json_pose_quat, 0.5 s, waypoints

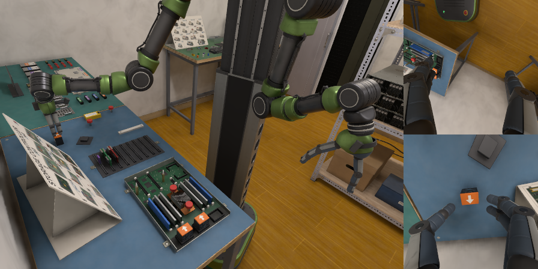R 454 -613 81, -1 1 -100, 35 94 0, 57, tips 0 -38 146, 12 37 147, -12 37 147. L 256 424 229, 19 -26 -95, 5 97 -25, 126, tips 0 75 145, 12 -74 147, -12 -74 146. Base. Camera 919 346 702, -73 -38 -57, -51 86 7
{"right": {"position": [0.454, -0.613, 0.081], "rotation": [0.005, -0.180, -0.984, -0.003], "gripper": 0.057, "thumb": [0.000, -0.038, 0.146], "index": [0.012, 0.037, 0.147], "middle": [-0.012, 0.037, 0.147]}, "left": {"position": [0.256, 0.424, 0.229], "rotation": [0.096, 0.011, 0.987, -0.130], "gripper": 0.126, "thumb": [0.000, 0.075, 0.145], "index": [0.012, -0.074, 0.147], "middle": [-0.012, -0.074, 0.146]}, "base": [0.000, 0.000, 0.000]}

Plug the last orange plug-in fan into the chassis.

{"right": {"position": [0.453, -0.614, 0.052], "rotation": [0.001, -0.174, -0.985, 0.000], "thumb": [0.000, -0.037, 0.145], "index": [0.012, 0.036, 0.147]}, "left": {"position": [0.257, 0.424, 0.229], "thumb": [0.000, 0.074, 0.146], "index": [0.012, -0.074, 0.146]}}
